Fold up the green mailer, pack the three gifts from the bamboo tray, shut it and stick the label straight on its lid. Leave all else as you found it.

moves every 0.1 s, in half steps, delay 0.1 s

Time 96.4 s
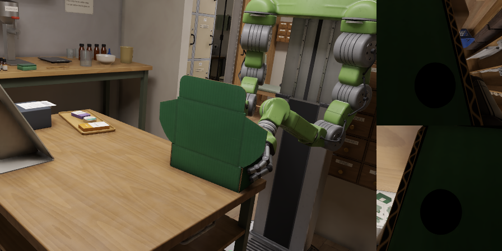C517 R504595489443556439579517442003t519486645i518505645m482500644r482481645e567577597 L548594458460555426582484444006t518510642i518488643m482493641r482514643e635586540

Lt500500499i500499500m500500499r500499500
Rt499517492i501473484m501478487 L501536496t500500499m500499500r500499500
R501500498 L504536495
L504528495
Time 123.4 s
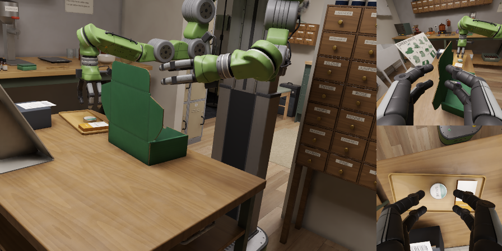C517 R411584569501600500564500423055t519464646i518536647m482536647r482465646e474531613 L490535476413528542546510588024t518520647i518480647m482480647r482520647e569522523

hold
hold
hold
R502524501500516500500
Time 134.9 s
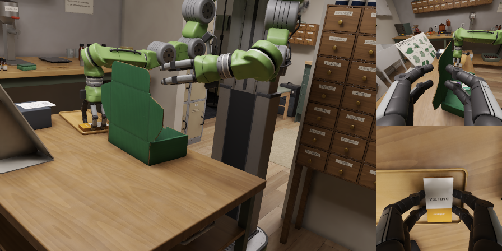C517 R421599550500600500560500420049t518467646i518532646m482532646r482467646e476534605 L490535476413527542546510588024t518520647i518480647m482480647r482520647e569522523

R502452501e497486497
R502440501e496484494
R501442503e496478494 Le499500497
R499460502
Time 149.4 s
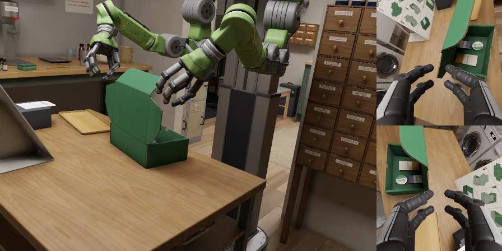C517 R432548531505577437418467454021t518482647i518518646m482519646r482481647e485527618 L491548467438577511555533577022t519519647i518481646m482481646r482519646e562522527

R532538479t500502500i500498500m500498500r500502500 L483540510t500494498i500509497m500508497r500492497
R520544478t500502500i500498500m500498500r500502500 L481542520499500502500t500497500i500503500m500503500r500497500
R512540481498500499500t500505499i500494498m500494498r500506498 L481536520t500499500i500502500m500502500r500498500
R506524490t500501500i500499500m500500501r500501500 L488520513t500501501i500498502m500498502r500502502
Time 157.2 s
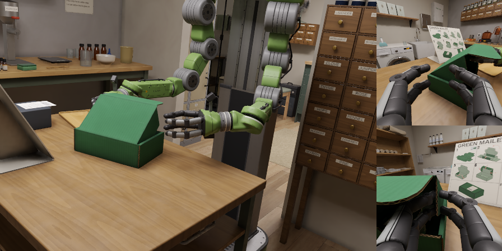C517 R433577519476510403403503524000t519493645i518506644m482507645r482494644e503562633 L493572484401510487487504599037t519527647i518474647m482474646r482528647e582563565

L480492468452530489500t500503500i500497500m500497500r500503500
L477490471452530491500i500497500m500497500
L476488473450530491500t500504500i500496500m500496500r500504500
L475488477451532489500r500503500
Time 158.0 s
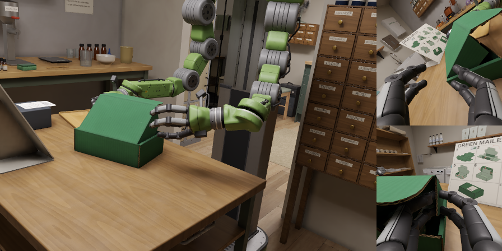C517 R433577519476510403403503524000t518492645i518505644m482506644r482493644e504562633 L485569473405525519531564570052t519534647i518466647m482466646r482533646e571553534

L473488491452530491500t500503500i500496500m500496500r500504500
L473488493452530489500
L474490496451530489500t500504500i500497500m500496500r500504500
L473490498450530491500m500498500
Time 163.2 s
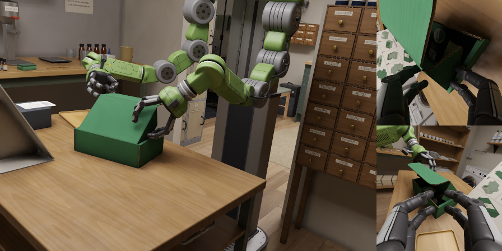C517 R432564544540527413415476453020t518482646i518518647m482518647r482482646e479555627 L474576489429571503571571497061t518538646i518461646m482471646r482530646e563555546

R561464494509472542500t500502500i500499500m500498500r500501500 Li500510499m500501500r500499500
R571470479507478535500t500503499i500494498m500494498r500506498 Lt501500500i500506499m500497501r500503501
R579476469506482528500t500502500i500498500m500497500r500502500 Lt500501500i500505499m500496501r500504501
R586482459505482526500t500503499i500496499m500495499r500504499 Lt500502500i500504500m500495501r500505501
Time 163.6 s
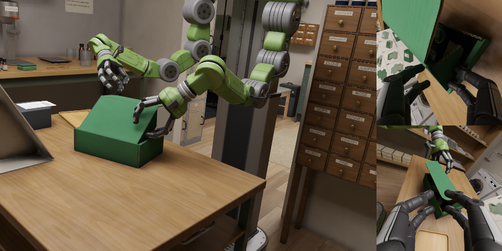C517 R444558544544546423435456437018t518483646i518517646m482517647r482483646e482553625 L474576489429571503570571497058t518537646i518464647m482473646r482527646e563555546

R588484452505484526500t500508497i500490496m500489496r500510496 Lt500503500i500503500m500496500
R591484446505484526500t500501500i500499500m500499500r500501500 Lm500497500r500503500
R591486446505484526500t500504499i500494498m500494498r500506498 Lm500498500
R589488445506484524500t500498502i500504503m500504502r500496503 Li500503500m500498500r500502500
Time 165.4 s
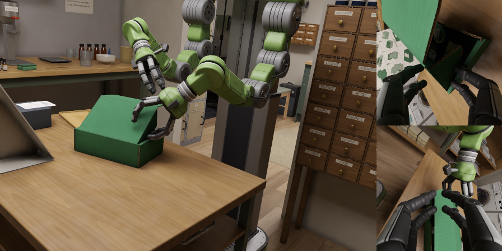C517 R478553525539566436467445423009t518487647i518512647m482513647r482487646e493553617 L474576489429570503570571497059t518537646i518462647m482467646r482534646e563555546

R500534496492500503500
R497544492492500503500
R494536489495500502500
R496526490490500504500
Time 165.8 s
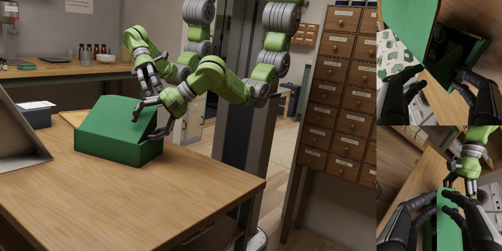C517 R477559523538564433468441426009t518487647i518512647m482513647r482487646e494556618 L474576489429570503570571497059t518537646i518462647m482467646r482534646e563555546

R501526498477500510500 L502506501499502497500
R503528503466500514500r500501500 L501506503500502496500
R503528503461500517500 L501506503499500493500
R500528500461500517500 L499506502499500493500
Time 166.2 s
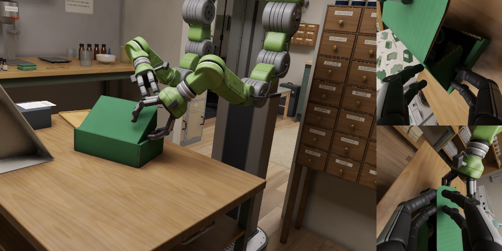C517 R477564522534554423474427437009t518487647i518512647m482513647r482487647e498561624 L474576489430571504571570496060t518537646i518462647m482467646r482534646e563554546

R498528499462500515500m500499500 L499506502499500493500
R498528495462500515500r500502500 L499506502500500494500
R497526490461500517500 L499508502500500494500
R496524488463500517500
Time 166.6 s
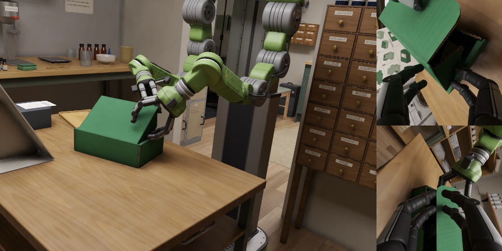C517 R477570521529535411483410459009t518487647i518512647m482513647r482486647e505566633 L474576489433574503574567497060t518538646i518462647m482467646r482534646e562553545

R495524485464500516500m500499499 L499508502499502493500
R494524483464500514500r500504499
R493524480466500514500
R493518480484500507500t500503499i500496499m500496499r500506498 L501508503500500496500
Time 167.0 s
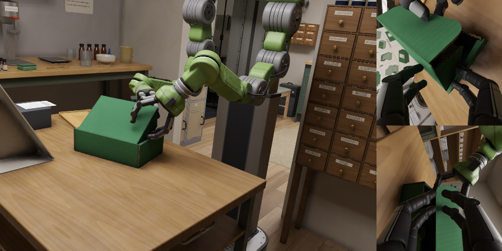C517 R475574518526514405493402483009t518487647i518512647m482513646r482486647e508569637 L474576489435576503576565496062t518538646i518461647m482467646r482534646e560553544

R495504485513500494500t500506497i500491496m500491497r500511496 L501510503499500493500
R496494488532500485500t500510496i500485494m500485494r500516493 L499510504499500493500
R496492490539500483500m500485494r500516493 L499510504499502493500
R494496487536500486500t500506498i500491496 L499510504499502491500
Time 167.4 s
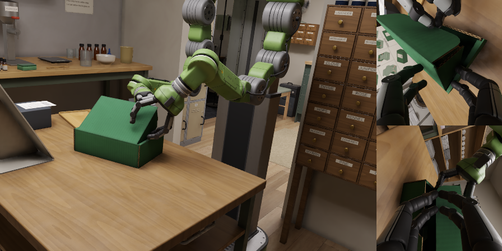C517 R474576516527522406489404475000t518493645i518505644m482505643r482491646e507569635 L473577489437578503577563497062t518538646i518460647m482467646r482534646e560552544

R494502487528500490500t500500501i500501500m500502501r500504498 L499510504499500491500
R496504490518500492500t500499500i500502500m500504502r500502499 L499510504498500488500
Rm500503502r500503499 L499510504499502487500
Rt500504498i500495498m500497500r500507497 L497510503499502487500
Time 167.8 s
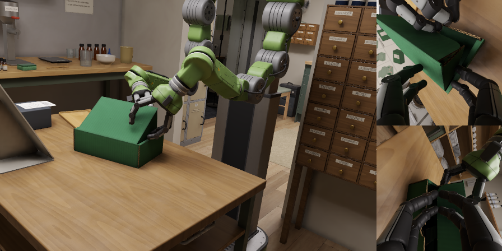C517 R474577514528535411482411459000t518492645i518507644m482504643r482491645e503567630 L473577489441581502581559496062t518538646i518460647m482467646r482534646e558551543

Rt500511495i500484493m500487495r500518492 L499512504499500487500
Rt500513494i500482491m500485493r500521490 L499512504498500488500
Rt500506498i500492497m500495498r500511495
Rt500497502i500504503m500506504r500499501
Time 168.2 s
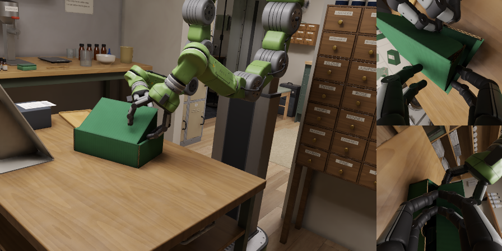C517 R474577514528536411482411458000t518494645i518504644m482502643r482492645e503567630 L472577489447585502584553496063t518539646i518459647m482467646r482534646e555549542

R499496497500498500500t500500502i500502503m500504504r500501501 L503510503500502496500
Ri500500502
Rt500503500m500503503r500504500
R501498496t500501499i500499499m500505502r500502499 L501512503499502491500
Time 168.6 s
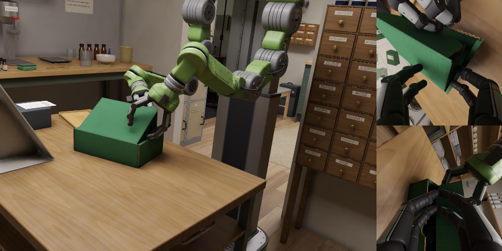C517 R473577514529536411482411458000t518492647i518507647m482502644r482489648e503567629 L472577489447585502585553496063t518538646i518459647m482467646r482534646e555548542

R501502498t500509496i500488494m500495497r500514493 L497514503499502482500
R501506498t500516491i500477487m500485490r500524486 L494516504498502473500
R500506500t500517491i500476487m500483490r500525486 L494518504497500469500
R501504503t500509496i500487494m500493497r500515493 L496520505497500471500
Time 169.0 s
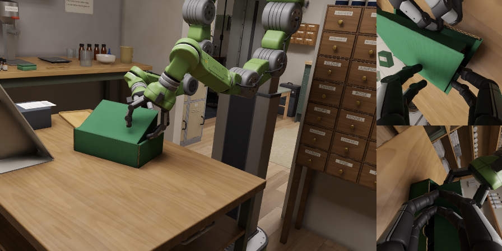C517 R474579514529536411483411458000t518495646i518505646m482500643r482491646e503567630 L471578489457590502590543496064t518539646i518459647m482467646r482534646e551545540

R503502503t500501499i500497499m500504502r500504498 L499518504497502475500
R503502503t500501499 L501518503499502480500
R503504503i500497498m500504501r500503498 L501520503499500480500
R504504501 L499520502499500482500
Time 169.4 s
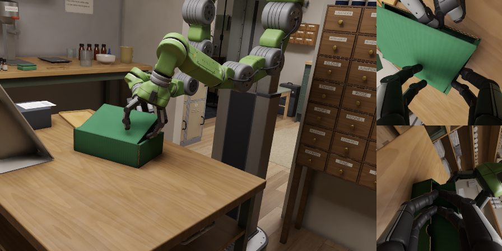C517 R474579516529536411483411458000t518493646i518506646m482502643r482490646e503567630 L471579489469595502595531495065t518540646i518459646m482467646r482534646e545541538

Rt500502499
R501500498i500497499
Rm500504502r500502499 L503518503
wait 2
R505486509m500504502
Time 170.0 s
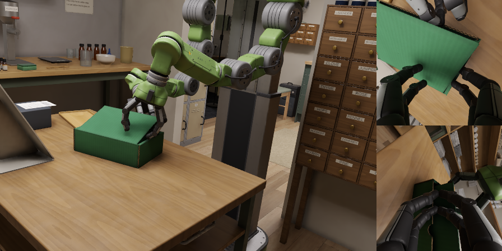C517 R474580516529536411483411459000t518493646i518506646m482502642r482491646e504568631 L471579489474596501596527495067t518542646i518460646m482467646r482534646e543538538

R505474519504500501500
R498464516519508507500r500502499
R487464506535516514500 Le499512504
R478460495546520521500t500499500i500501501m500508502r500494502
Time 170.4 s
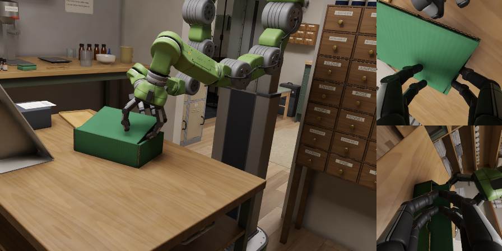C517 R474576519526541413484413454000t518493646i518506646m482506644r482491645e505567632 L471579489474597501596526495066t518542646i518460646m482467646r482534646e543538538

R473462493549522522500t500501500i500500501m500504502r500498502
R469464492549524524500
R470466490549524524500t500502500r500503500
R470474484542520519500t500502500m500498500r500504499
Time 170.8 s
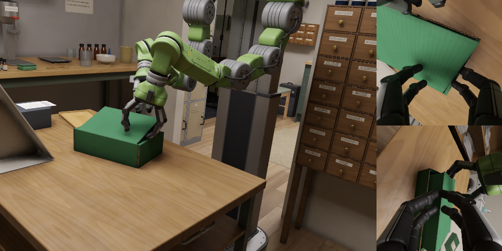C517 R468570518505570428487429430000t518492646i518507647m482511646r482488647e500561622 L471579489474597501597526495066t518542646i518460646m482467646r482534646e542539537

R473482476532514513500r500505500
R481500473517508507500t500502500i500498499m500497500r500504500 L503516503
R485512472m500497500r500503500
R491524484
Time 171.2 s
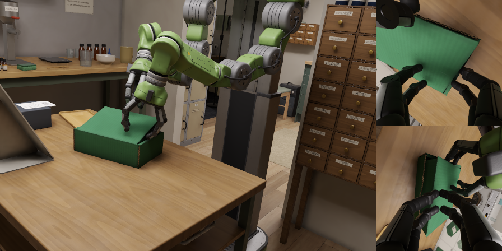C517 R463566514491584446485445418000t518493647i518507647m482509646r482493647e496553608 L471579489474597501597526495066t518542646i518460646m482467646r482534646e542539538

R498524495t500501499m500501500 L506512502
R502530501t500505498i500493497m500496498r500506497 L519492497
R502534501m500495498 L534470490
R501538503t500507497i500488495m500491496r500510495 L551450482t500501500i500497500m500491500r500508500
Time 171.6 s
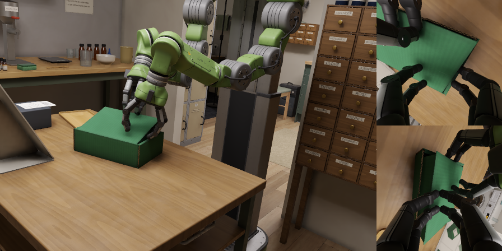C517 R461572512490584446485445418000t518494646i518507647m482508646r482494647e496554608 L472579489475597501597525495065t518541646i518461647m482467646r482534646e543539538

R503536503t500514493i500478489m500481491r500519490 L564450476t500502500i500494499r500509500
R504530501t500520489i500470482m500472484r500528483 L571454473i500494499m500492500
R502526501m500473484 L570460472i500497500
R500520500 L546474482
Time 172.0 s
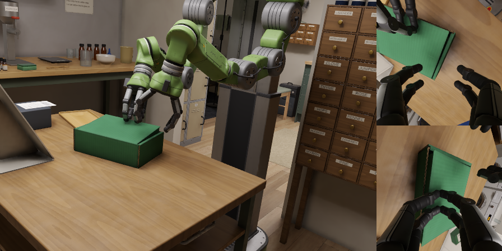C517 R461579512490584446485446418000t518496646i518506647m482507646r482496646e497557610 L484570484475597501597525495069t518543646i518458646m482459646r482541646e549537536

R499516502
R499510502
L499500502
hold
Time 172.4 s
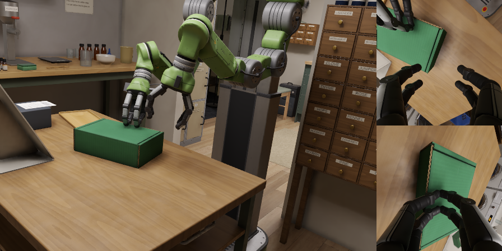C517 R461582512491584446485445418000t519496646i518506647m482506645r482497645e497558611 L489567482475597501597525495071t518543646i518457647m482457646r482542646e551536535

hold
R499472502t500515491i500474485m500478487r500523486
R495448507501498503500t500511493i500480489m500483491r500517490
R481444514504484510500t500506495i500486492m500488493r500511493
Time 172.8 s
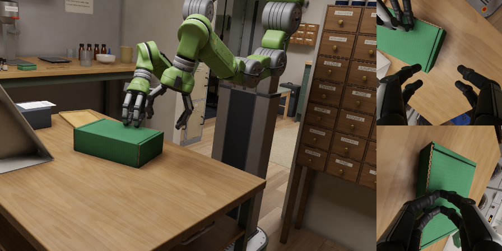C517 R461581512490584446485446417000t519496646i518506647m482506645r482497645e497557611 L489567482476597501597524495071t518543646i518457647m482457646r482542646e551536535

R464462526509468516500t500499498i500497497m500498498r500501498
R446478539512452524500t500491500i500508500m500507501r500490501
R434490547514444529500t500492501i500509501
R430496550516440530500t500492501i500509501m500508501r500490501
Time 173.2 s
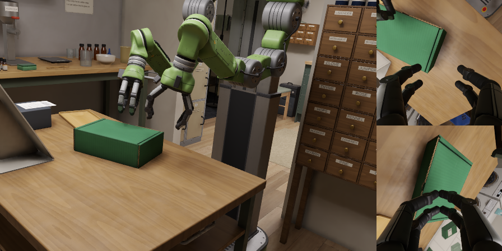C517 R455572517492586449508449414000t519492645i518507645m482508645r482493645e493554609 L489567482476597501597524495071t518543646i518457647m482457646r482542646e551536535

R430498551516440530500t500495501i500507501m500507501r500493501
R430498551515438532500m500504500
R430498550515438532500t500497500i500503500m500504500r500497500
R430498550515440532500t500498500m500502500
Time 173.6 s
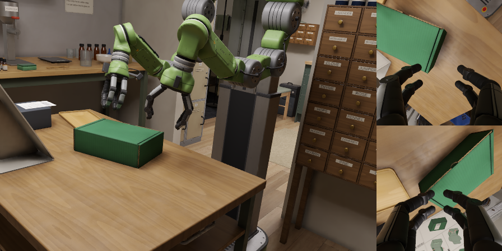C517 R440572527493589455554465423017t519483646i518517647m482517646r482483647e486552609 L489567482476597501597524495071t518543646i518457647m482457646r482542646e551536535

R430498550515440532500t500497500i500503500m500503500r500497500 L502498501
R430498550515440532500i500502500r500498500
R430498550515438532500t500497500i500503500m500503500r500497500
R432498550514440534500t500499500m500501500r500499500
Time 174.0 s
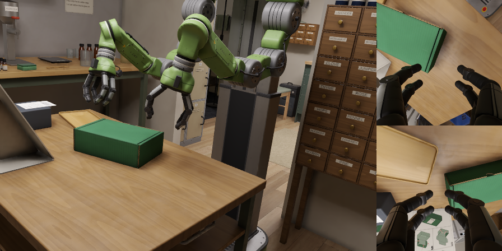C517 R425572537492592461587488452023t519480646i518519647m482520646r482481647e479550609 L489567482476597501597524495071t518543646i518457647m482457646r482542646e551536535

R432498552514440534500t500498500i500503500m500502500r500497500
R432498552517440533500m500502500
R432496550517438533500t500497500i500503500m500503500r500497500
R433496549515440532500m500503500
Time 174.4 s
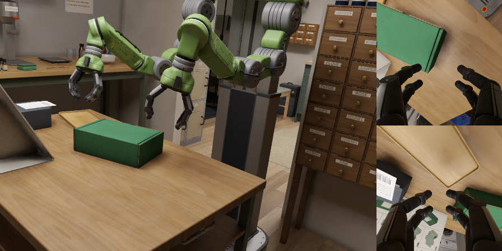C517 R410572547486593466599512494028t519478646i518522647m482522646r482478647e473550610 L489567482476597501597524495071t518543646i518457647m482457646r482542646e551536535

R432498550514440534500t500497500i500503500m500503500r500497500
R432498550514438534500t500497500i500503500m500503500r500497500
R432498550514438534500r500497500
R432496550515438532500t500497500i500503500m500503500r500497500
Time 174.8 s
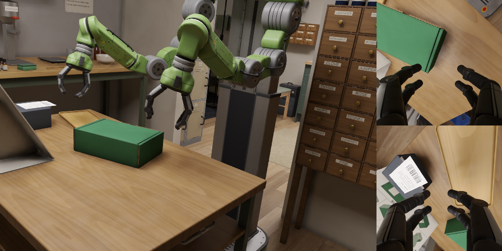C517 R395572558479593468587532538035t519475646i518525647m482525646r482475647e467549613 L489567482476597501597524495071t518543646i518457647m482457646r482542646e551536535

R438498548514444529500
R461498532509464521500
R486498514
hold
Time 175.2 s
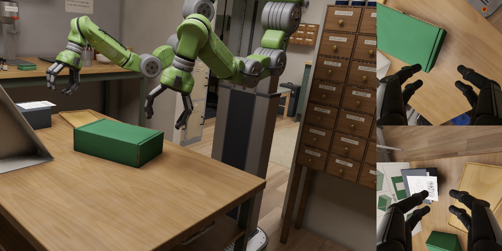C517 R383572566474591468560542569040t519472646i518528647m482528647r482472647e462549616 L489567482476597501597524495071t518543646i518457647m482457646r482542646e551536535

hold
hold
hold
R504498500
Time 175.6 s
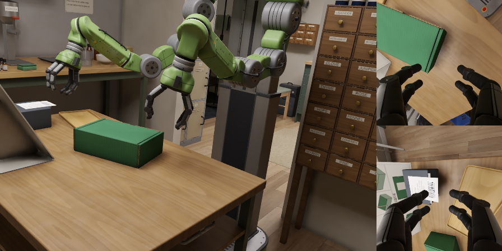C517 R382572566473591468559542569040t519472646i518528647m482528647r482472647e462549617 L489567482476597501597524495071t518543646i518457647m482457646r482542646e551536535

hold
R504496500
hold
hold
hold
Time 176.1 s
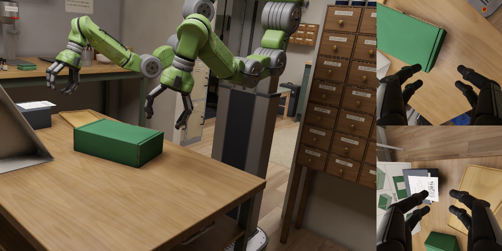C517 R383571566473591468559542569040t519472646i518528647m482528647r482472647e462549616 L489567482476597501597524495071t518543646i518457647m482457646r482542646e551536535

B503500500
B511500499
B520500499
B523500499
B515500499
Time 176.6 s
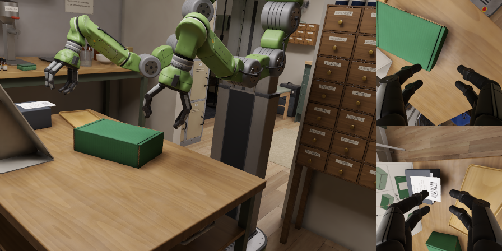C517 R381571565472590467559543569040t519472646i518528647m482528647r482472647e459549614 L487566480475597501597525494071t518543646i518457647m482457646r482542646e548536532

hold
hold
hold
hold
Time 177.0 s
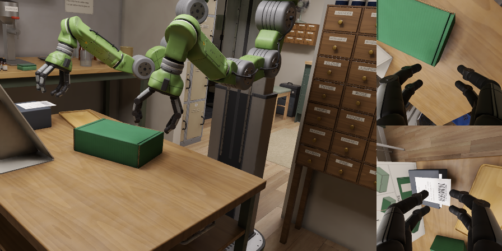C517 R377572560473591468559542569040t519472646i518528647m482528647r482472647e457549611 L483567475476597501597524495071t518543646i518457647m482457646r482542646e546536530

hold
hold
hold
hold
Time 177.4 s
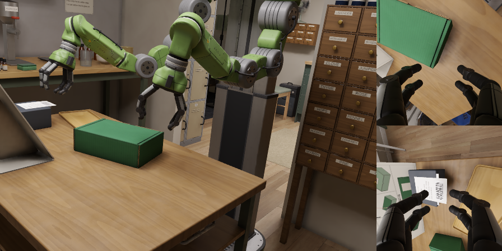C517 R378571561473591468559542569040t519472646i518528647m482528647r482472647e457549611 L484567476476597501597524494071t518543646i518457647m482457646r482542646e546536529

hold
hold
R498524499e508492501
R490552492e510498502
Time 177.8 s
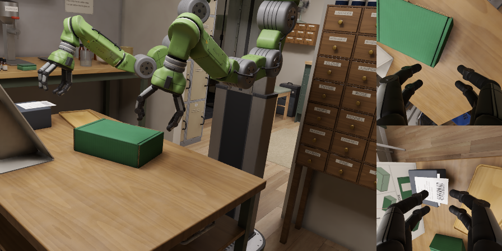C517 R378571561473591468559542569040t519472646i518528647m482528647r482472647e457549611 L484567476476597501597524494071t518543646i518457647m482457646r482542646e546536530

R487558484e505502498
R484546481i500499500r500501500e497504492
R484522481t500504500i500493499m500494499r500506499e491494490
R489512485t500502500i500499500m500499500r500502500e491492490
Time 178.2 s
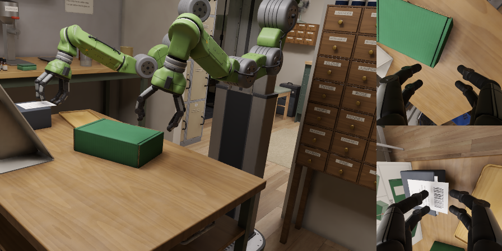C517 R375581558473591468559542569040t519472646i518528647m482528647r482472647e458549611 L484567476476597501597524494071t518543646i518457647m482457646r482542646e546535530

R495498491i500497500m500498500r500503500e494494493
R502494501t500506499i500491498m500492498r500508498
R505492504t500505500i500495500m500496500r500505500
R507494505i500496500m500496500r500504500
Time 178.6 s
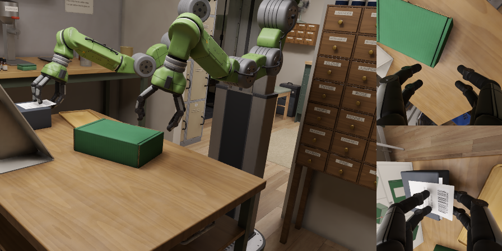C517 R373583556473591468559542569032t519475646i518523646m482524646r482477646e456548610 L484567476476597501597524494071t518543646i518457647m482457646r482542646e546535530

R507494505t500503501i500497501m500498501r500503501
R506494507t500504501i500496501m500497501r500504501
R506494507t500505500i500495500m500496500r500504500
R506496507t500506500i500494500m500495500r500505500
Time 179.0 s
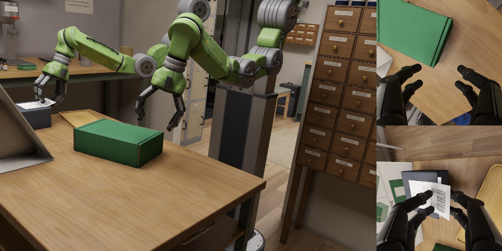C517 R374582557473591468559542569021t519481647i518518647m482520646r482482647e457548610 L484567476476597501597524494071t518543646i518457647m482457646r482542646e546535530

R509496506t500506500i500494500m500495500r500505500
R509496506t500505500i500495500m500496500r500505500
Rt500506500i500494500m500495500r500505500
R505498504t500506500i500494500m500495500r500505500
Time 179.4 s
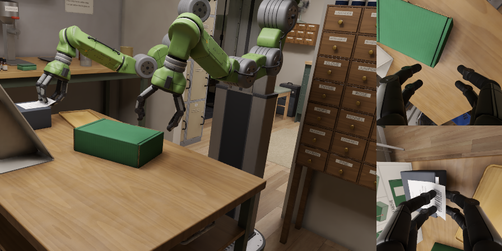C517 R375581558473591468559542569007t519488647i518511647m482514646r482488647e458549611 L484567476476597501597524494071t518543646i518457647m482457646r482542646e546535530

Rt500506500i500494500m500495500r500505500
Rt500500499i500499499m500495500r500503500
Rt500505498i500494497m500497499r500504498 L502498501
Rt500510495i500486493m500490495r500512494
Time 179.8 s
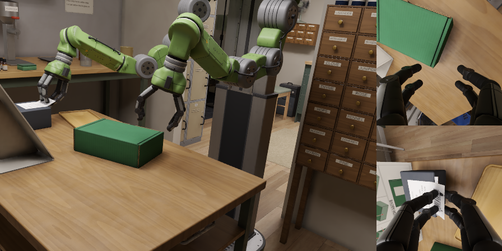C517 R375581559472591468559542569002t519491648i518509648m482510647r482491648e458549611 L484567476476597501597524494071t518543646i518457647m482457646r482542646e546535530

Rt500515493i500480490m500484491r500519490
Rt500516492i500478489m500483491r500522489
Ri500480490
R505502504t500515493m500486493
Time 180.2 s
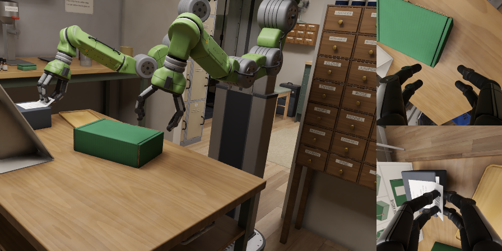C517 R375581558472590467559543569000t519493647i518506646m482506645r482492646e458549611 L484567476476597501597524494071t518543646i518457647m482457646r482542646e546535530

R505500504
R499484497503500497500
R493464491507500494500
R489450485509500495500
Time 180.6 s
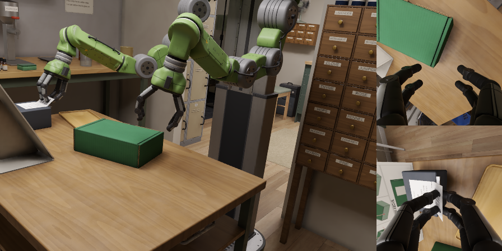C517 R374580558473591468559542569000t519493647i518505646m482506645r482493646e457548610 L484567476476597501597524494071t518543646i518457647m482457646r482542646e546535530

R489446485509500495500
R491450485507502494500i500483492m500487494r500517491
R492452488505506493500
R494456489504510495500
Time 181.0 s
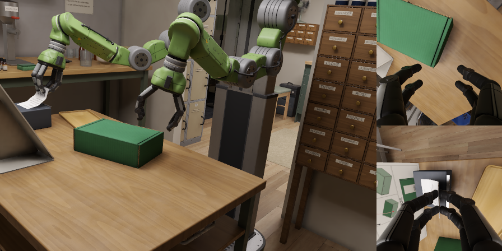C517 R372570555476593473561536571000t519493647i518504646m482506644r482494646e451539605 L484567476476597501597524494071t518543646i518457647m482457646r482542646e546535530

R494456489504510495500
R496456490506510496500
R502458490503508497500
R534472475500502500500
